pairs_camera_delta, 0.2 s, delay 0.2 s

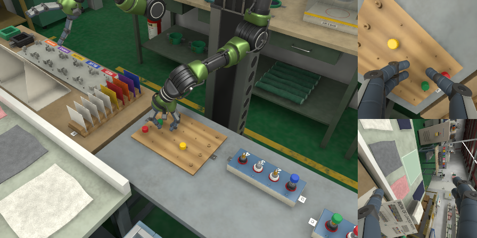R -474 -326 1064, -70 71 -9, -36 -46 -81, 126, tips 0 -75 146, 12 74 147, -12 74 147. L -51 26 1146, 2 72 69, -100 -2 5, 30, tips 0 24 145, 12 -23 146, -12 -24 147. Base. Camera 897, -1 -72 -69

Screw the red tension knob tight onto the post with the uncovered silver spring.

R: position x=+0 y=+0 z=+0 index index_x=+0 index_y=+0 index_z=+0 middle middle_x=+0 middle_y=+0 middle_z=+0 | L: position x=-80 y=-18 z=+47 rotation rx=+0.1 ry=-0.4 rz=+0.2 grip=+1 thumb thumb_x=+0 thumb_y=+0 thumb_z=+0 index index_x=+0 index_y=+0 index_z=+0 middle middle_x=+0 middle_y=-1 middle_z=+0 | base forward=+0 left=+0 turn_left=+0.0
